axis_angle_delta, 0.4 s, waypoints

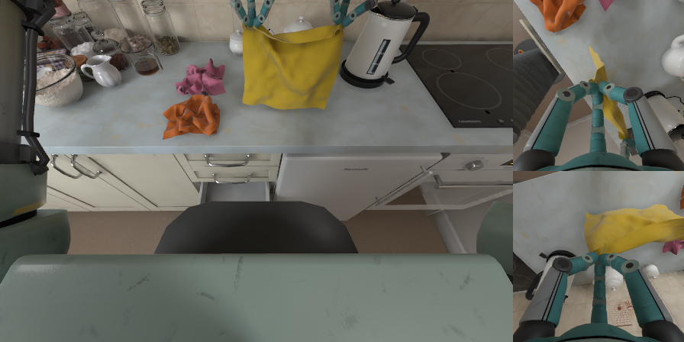R 594 -194 1192, 13 1 -99, 65 75 10, 0, tips 0 -9 147, 5 5 146, -5 5 145. L 593 6 1191, 13 -2 -99, 98 12 13, 0, tips 0 8 147, 5 -4 146, -7 -6 148. Base. Head 0 60. Camera 94 -2 1384, 50 0 -87, 0 -100 0

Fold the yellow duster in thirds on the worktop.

right position: 3.0 3.9 1.3; rotation: -0.57 -0.82 -0.06 2.6; gripper: 4.8; thumb: 0.0 3.4 -2.6; index: -3.6 -2.4 -4.0; middle: 3.4 -2.3 -3.6
left position: 3.0 4.4 1.4; rotation: 0.43 -0.88 -0.21 2.6; gripper: 5.1; thumb: 0.0 -3.4 -2.6; index: -3.6 2.2 -3.9; middle: 4.0 2.5 -4.5
base: 0.0 0.0 0.0
